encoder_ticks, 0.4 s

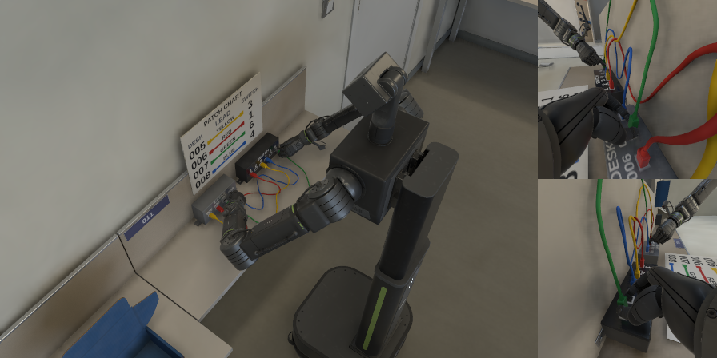R joints 41 51 -85 79 4 9 -8, 535 -217 38, 74 0 -67, 0 100 1, 3, tips 14 29 103, 13 51 105, 6 38 53, -9 36 47, -18 35 43. L joints 45 40 -89 81 1 -3 -6, 542 116 39, 75 -2 -67, 5 100 2, 4, tips 13 -28 104, 13 -52 105, 6 -37 55, -8 -35 49, -18 -34 45. Torso joints 804. Base. Camera -285 932 1554, 39 -51 -77, -80 -59 -2
2520,2623,1077,2951,2097,2145,1959,3,14,29,103,13,51,105,6,38,53,-9,36,47,-18,35,43,2557,2503,1039,2970,2062,2018,1979,4,13,-28,104,13,-52,105,6,-37,55,-8,-35,49,-18,-34,45,804,0,0,2048

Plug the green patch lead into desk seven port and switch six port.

2542,2609,1059,2926,2097,2156,1973,0,15,40,100,15,39,101,6,38,53,-9,35,47,-18,35,43,2584,2491,1016,2940,2074,2036,1989,1,13,-34,103,14,-47,103,6,-37,55,-8,-35,49,-18,-34,45,804,0,0,2048
